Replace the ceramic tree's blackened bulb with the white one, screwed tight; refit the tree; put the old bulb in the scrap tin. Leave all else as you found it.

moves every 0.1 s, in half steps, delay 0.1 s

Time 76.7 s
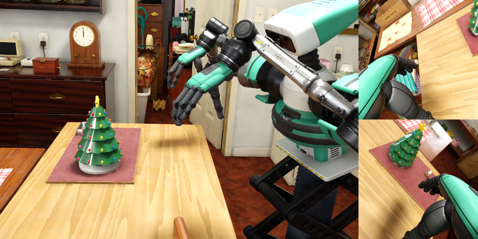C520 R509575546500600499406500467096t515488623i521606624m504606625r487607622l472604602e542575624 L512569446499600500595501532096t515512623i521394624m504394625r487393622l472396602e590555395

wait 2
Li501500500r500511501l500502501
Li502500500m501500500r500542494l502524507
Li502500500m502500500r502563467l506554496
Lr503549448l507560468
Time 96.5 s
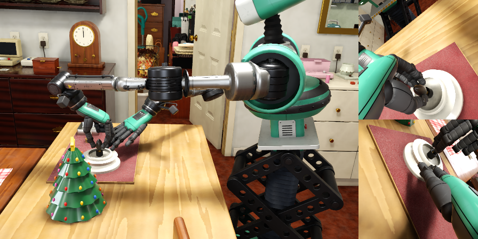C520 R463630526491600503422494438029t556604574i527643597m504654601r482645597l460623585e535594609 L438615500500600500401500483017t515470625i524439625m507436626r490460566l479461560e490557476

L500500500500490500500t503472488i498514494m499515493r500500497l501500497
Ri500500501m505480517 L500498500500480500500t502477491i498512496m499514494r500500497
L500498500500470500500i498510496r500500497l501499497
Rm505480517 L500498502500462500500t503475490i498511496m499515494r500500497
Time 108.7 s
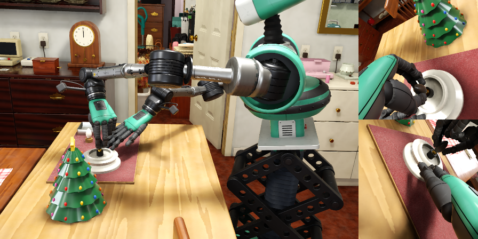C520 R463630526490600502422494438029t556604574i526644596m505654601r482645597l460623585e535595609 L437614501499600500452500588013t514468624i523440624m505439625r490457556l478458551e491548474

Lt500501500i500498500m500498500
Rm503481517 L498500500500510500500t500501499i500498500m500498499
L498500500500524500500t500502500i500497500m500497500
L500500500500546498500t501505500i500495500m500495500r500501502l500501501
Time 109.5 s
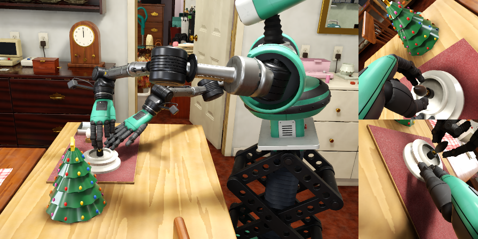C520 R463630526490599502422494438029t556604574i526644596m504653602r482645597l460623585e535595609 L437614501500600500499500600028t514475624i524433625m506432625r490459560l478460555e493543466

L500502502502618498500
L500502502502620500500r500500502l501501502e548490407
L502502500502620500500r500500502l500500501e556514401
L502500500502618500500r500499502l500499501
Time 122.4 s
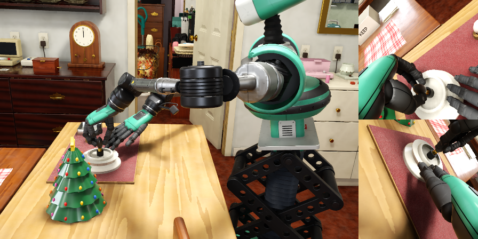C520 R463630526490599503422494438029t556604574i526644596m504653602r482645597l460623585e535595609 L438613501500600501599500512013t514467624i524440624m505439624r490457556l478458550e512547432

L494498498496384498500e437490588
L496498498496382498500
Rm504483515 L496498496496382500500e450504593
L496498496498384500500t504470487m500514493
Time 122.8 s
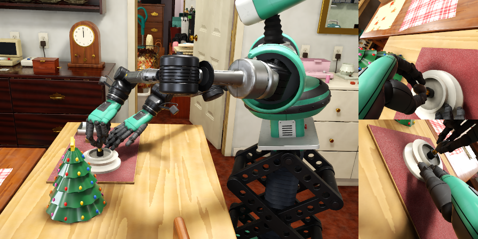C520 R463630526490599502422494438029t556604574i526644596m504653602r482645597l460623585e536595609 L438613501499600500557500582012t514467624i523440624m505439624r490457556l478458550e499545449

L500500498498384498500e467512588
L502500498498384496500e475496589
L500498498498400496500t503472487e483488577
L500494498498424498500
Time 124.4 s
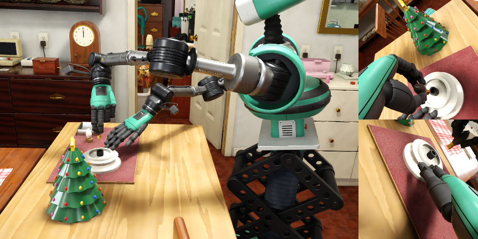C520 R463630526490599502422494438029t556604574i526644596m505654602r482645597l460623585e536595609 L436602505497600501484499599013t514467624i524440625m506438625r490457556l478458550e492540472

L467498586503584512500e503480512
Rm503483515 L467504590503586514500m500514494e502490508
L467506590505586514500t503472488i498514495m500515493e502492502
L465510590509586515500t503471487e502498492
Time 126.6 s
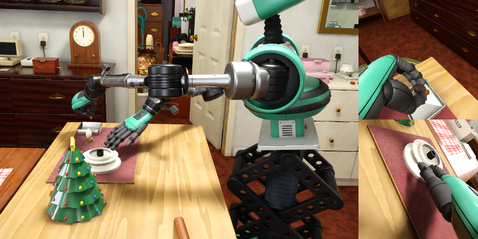C520 R463630526490599502422494437029t556604574i526644596m504653602r482645597l460623585e536595609 L413612569511585551598500479013t514467624i523440625m507438625r490457556l478458550e490557478

hold
L498510500
L500522500502502500500
L500538498
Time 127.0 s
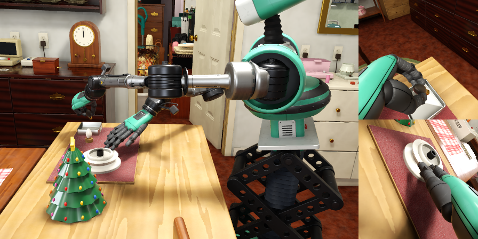C520 R463630526490599502422494437029t556604574i526644596m504653602r482645597l460623585e536595609 L413613569511585551598500479013t514467624i523440625m507438625r490457556l478458550e490557479

L498546496
L498542498
L500530500
L498516500
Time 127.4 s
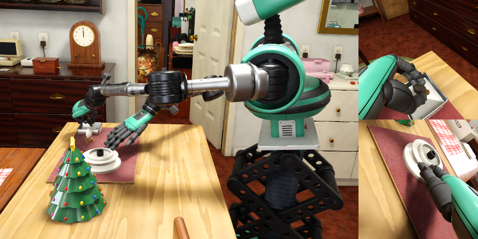C520 R463630526490599502422494437029t556604574i526644596m504653602r482645597l460623585e536595609 L413621569511585552598501478013t514467624i523440625m507438625r490457556l478458550e490562479

hold
L498502500
hold
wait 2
Lt502486496i499507498m499508497
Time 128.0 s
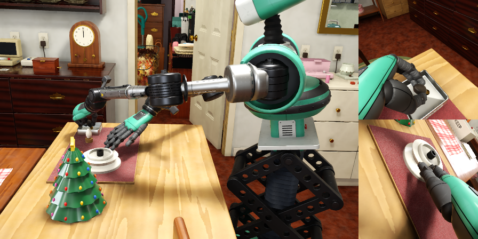C520 R463630526490599502422494437029t556604574i526644596m504653602r482645597l460623585e536595609 L413623569511585552598501478013t514467624i523440625m507438625r490457556l478458550e491563480

Lt500501500i500501500m500501500
L498500498500498498500i500499500m500499500
Lt500501500i500498500m501498500
L498492498498500500500t500501500i500497500m500498500
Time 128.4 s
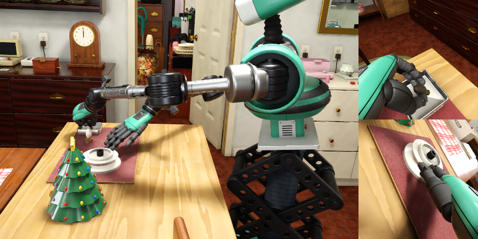C520 R463630526490599502422494437029t556604574i526644596m504653602r482645597l460623585e536595609 L413623569511585552598500479017t514470624i523439625m506437625r490457556l478458550e491563480

L498482496494502502500t500502500i500497500m500497500
L496466492488502503500t500508500i500492500m500492500r500502504l500501503
L497450486482500503500t501507500m500493500e498452498
L500436472472498504500m500496500r500502507l501502506e498434494
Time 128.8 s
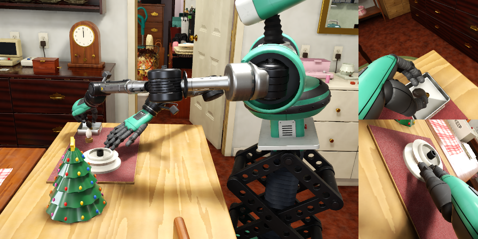C520 R463630526490599502422494437029t556604574i526644596m504653602r482645597l460623585e536595609 L413618567510588546598500478028t514475624i523432625m507430625r490458558l478459552e490560479

L505436456464496506500r500500504l501501503e503430488
Rm503483515 L516462439457492507500i500499500r500500503
L524490427455488507500r500500502l500500502
L524510429460488504500r500500502
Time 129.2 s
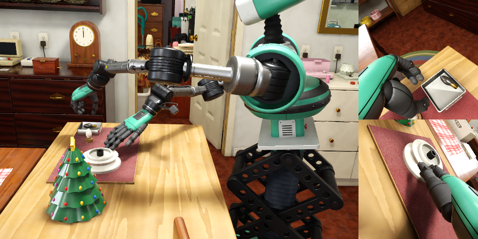C520 R463630526490599502422494437029t556604574i526644596m504653602r482645597l460623585e536594609 L415608556503598522599501483034t515477624i523429625m507428625r490459563l479460556e491546476

L519512443468492502500r500500502
L512512461478494501500l500500502
L509508477486496501500r500501501
Lr500501501
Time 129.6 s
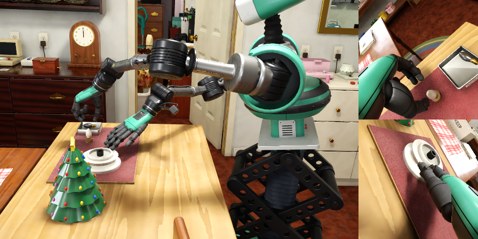C520 R463630526490599502422494438029t556604574i526644596m504653602r482645597l460623585e536595609 L419610545500600502599500489034t515478624i523429625m507428625r490459565l478461559e492541473

L500502496
hold
hold
L496510502t500498500i500502500m500503500
L496518504t500496500i500501500m500502500l501500500e497502512
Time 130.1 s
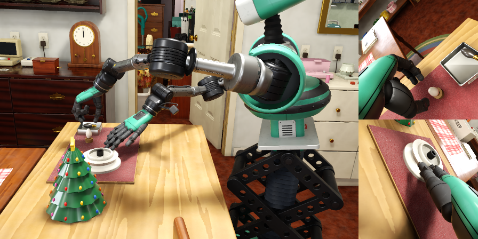C520 R463630526490599502422494438029t556604574i526644596m504653602r482645597l460623585e536595609 L419610544500600500599500489034t515478624i523429625m507428625r490460566l478460559e492540472

L494530506t501485497i500507499m499507498r500500498l501500498
L494538506t500499500i500501500m500501500r499500500l501500500
L496548502t501489497i499506499m500507498r500500499l500500499
L496546500t499506502i500498501m500498501r500500501l500501501
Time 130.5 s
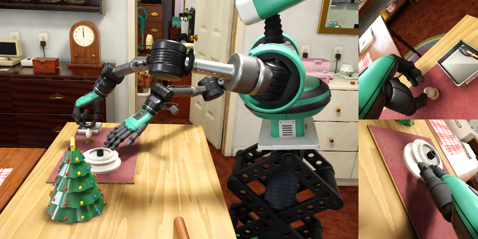C520 R463630526490599502422494438029t556604574i526644596m504653602r482645597l460623585e536594609 L419616545500600500599500489020t516468623i523433625m506434624r490460565l479460558e491542475

L498534500
L500522500l500500501
L498510500
hold
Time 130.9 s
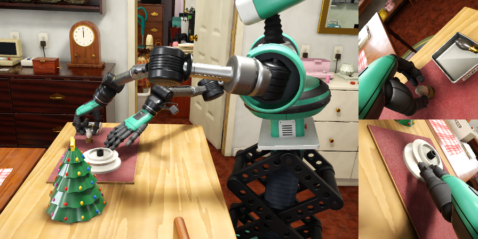C520 R463630526490599502422494438029t556604574i526644596m504653602r482645597l460623585e536594609 L418623545500600500599500489026t515473625i523432626m506432625r490460566l479461559e491546476

L498502500
hold
hold
Rm503484516
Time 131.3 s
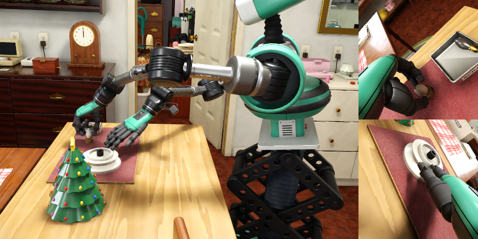C520 R463630526490599502422494438029t556604574i526644596m504653602r482645597l460623585e536594609 L418623545500600500599500489027t515474625i523432626m506432625r490460566l478461560e491547476

hold
Rm503483516
Rm503484515
Rm503483516 Lt500493500i500506500m500505500
Rm503484515
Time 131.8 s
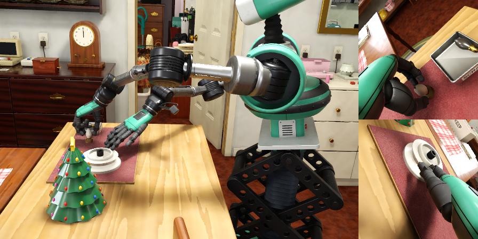C520 R463630526490599502422494438029t556604574i526644596m504654602r482645597l460623585e536594609 L418623545500600500599500489027t515474625i523432626m506432625r490460566l478461560e491547476

Lt500493500i500506500m500505500
L498502500498498498500i500506500m500505500
Lt501495498i500503499m500501499
L498502500t502487496i499505498m500504498r500500498l501500498
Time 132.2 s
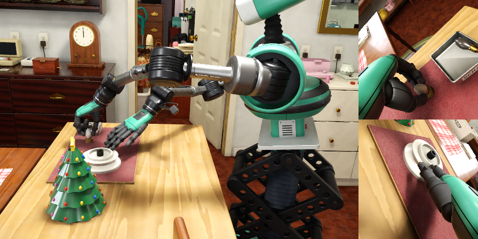C520 R463630526490599502422494438029t556604574i526644596m504654602r482645597l460623585e536594609 L418623545500600500599500490017t514469625i524438626m506437626r490460566l478461560e491547477

L498498498t503479492i499508496m500507496r500500497
Rm503484514 L498488498500498500500t502478492i498511496m500509496r500500497l501500497
L498474500500494500500m499510496r500500497
L498456500500490500500t502480493r500500497l501500498e504472502
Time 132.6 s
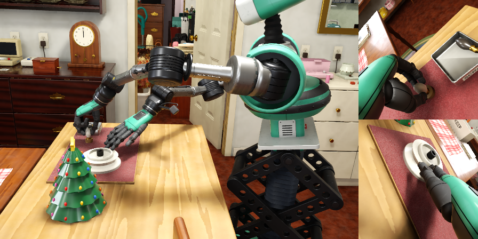C520 R463630526490599502422494438029t556604574i526644596m504654602r482645597l460623585e536594609 L418622545501600499600499491014t515466624i524438625m506437625r490460563l479461557e491546477

Rm503483515 L500438494500480500500r500500497l500500498
L507426482500468500500r500500497l500500498
L514436469500452500500
L517458457500432500500r500499497l500499498e505470510
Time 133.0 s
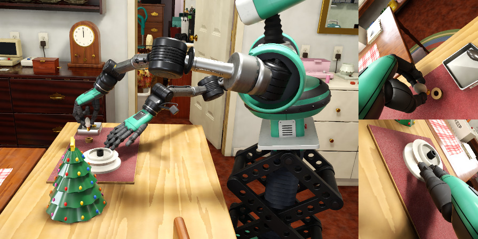C520 R463630526490599502422494437029t556604574i526644596m504653602r482645597l460623585e536594609 L419610543500600500600500505013t515466624i524438625m505438625r490460560l479461554e492539476

Rm503483515 L521480449498420498500e503480520
L526492441498416498500e501488518
L528500436498416498500r500499499l500499498e499498512
L530502432496416498500e500504506
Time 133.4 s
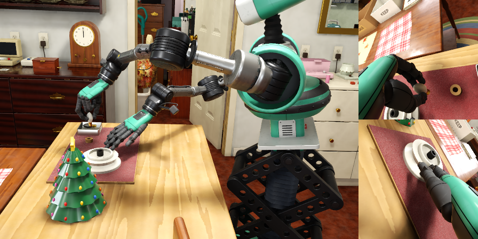C520 R463630526490599502422494438029t556604574i526644596m504653602r482645597l460623585e536595609 L424604533500600501583500556013t515466624i524438625m505438625r490459557l479460553e493535478

L530500432498414498500e498508504
L530502432498414498500r499499499l500499500e496510506
L528502432498416498500e496510500
L528502432498416498500
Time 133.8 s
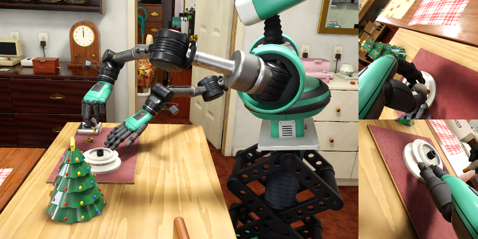C520 R463630526490599502422494438029t556604574i526644596m505653602r482645597l460623585e536595609 L430603519500600501535499594013t515466624i524438625m505438625r490458556l478459551e492536478

L528504436496418498500
L521504445498428498500
L517510457498440498500
Rm503483516 L512520469498454498500
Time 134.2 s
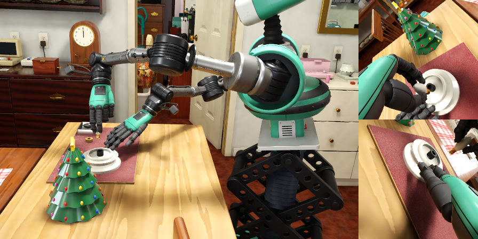C520 R463630526490599502422494438029t556604574i526644596m504653602r482645597l460623585e535595609 L436603506500600500478500598013t515466624i524438625m505438625r490458556l478458551e492539475

L507524480498468500500
L503526490500480500500
L500518496500488498500e500506506
hold
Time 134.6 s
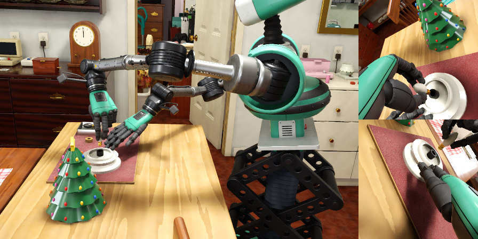C520 R463630526490599502422494438029t556604574i526644596m504654602r482645597l460623585e535595609 L438608501500600500454500589013t515466624i524438625m505438625r490458556l478458551e491543474

Rm503482516 L498504500
hold
hold
L496508502
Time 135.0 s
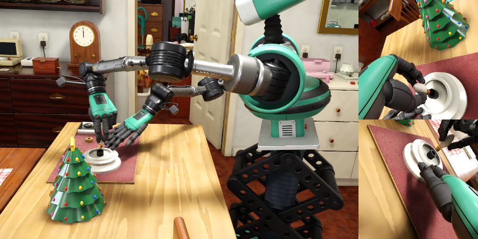C520 R463630526490599502422494438029t556604574i526644596m504653602r482645597l460623585e536595609 L438609501501600499452501588013t515466624i524438625m505438625r490458556l478458551e491543475

L494516502
L496518502
L498516500
L498514498
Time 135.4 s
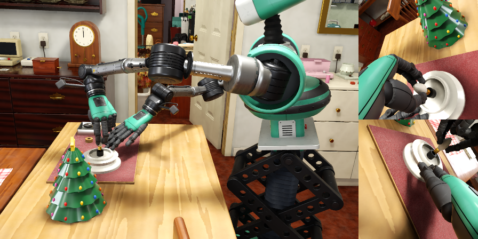C520 R463630526490599502422494438029t556604574i526644596m505653602r482645597l460623585e536595609 L438611501501600499452501588013t515466624i524438625m505438625r490458556l478458551e491544476

Rm502483515 L498512498
hold
hold
L498506500502524500500
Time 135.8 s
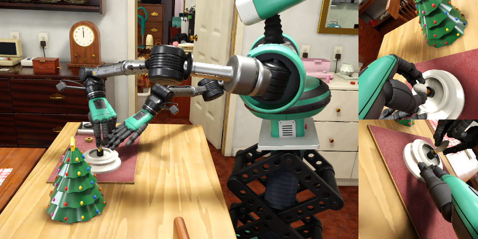C520 R463630526490599502422494437029t556604574i526644596m504653602r482645597l460623585e536595609 L438613501501600499452501588013t515466624i523438625m505438625r490458556l478458551e491545476

L498506500502552500500
L498506500502580500500e513470455
Rm503483515 L496506500502602500500t501480493i498511497m501509497r500499500
L498506500502614500500e526462427
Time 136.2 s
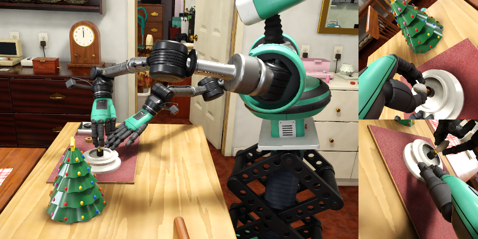C520 R463630526490599503422494437029t556604574i526644596m504653602r482645597l460623585e536595609 L438613501500600500493500600013t514466624i523438625m505438624r490458556l478458551e492542471

L498506500502616500500e531480416
L498506500502616500500
L498508502502616500500e546526395
L498508502502616500500
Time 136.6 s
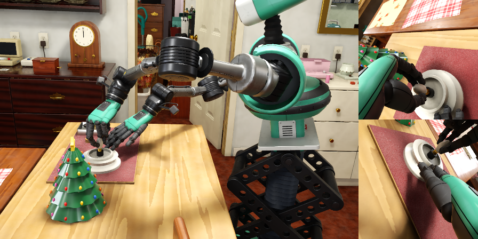C520 R463630526490600503422494438029t556604574i526644596m504654601r482645597l460623585e535595609 L438613501500600500570500572013t513467624i523439625m506438625r490457556l478458551e499537454

L498506500502616500500t504479492
L498508500502616500500e561522420
Rm504482516 L498508502502612500500e554520437
L500506502504598500500e539516458
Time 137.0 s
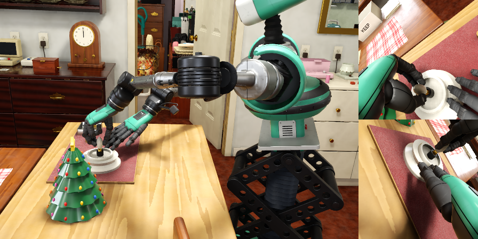C520 R463630526490600503422494438029t556604574i526644596m504653602r482645597l460623585e535595609 L438613501501600499600499497013t513468624i523440625m506439625r490457556l478458551e510543434

L498506500504586500500
L498506502502580500500t505478492i499508497m499507497
L498506502502578500500
L498506500502578500500e496524502
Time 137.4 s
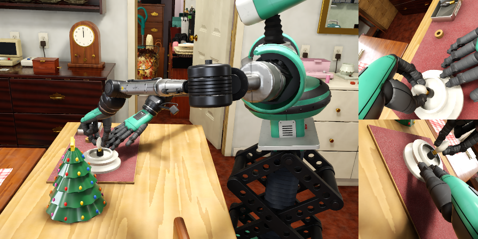C520 R463630526490599503422494438029t556604574i526644596m504653602r482645597l460623585e535595609 L438613501500600499579499439013t513468624i523440625m506439624r490457556l478458551e516546428

L498506500502578500500e485538509
L498506500502588500500e475546521
L498506500502600500500
L498506500502608498500
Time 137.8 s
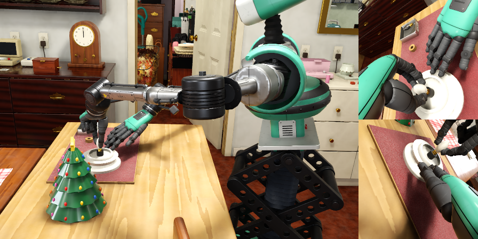C520 R463630526490599503422494438029t556604574i526644596m504653602r482645597l460623585e536595609 L438613500500600499530499405013t515467624i523439625m505439624r490457556l478458551e513552430

L498506502502614498500
L498506502502616498500
L498506502500616500500e435508614
Rm504483516 L498506502500616500500
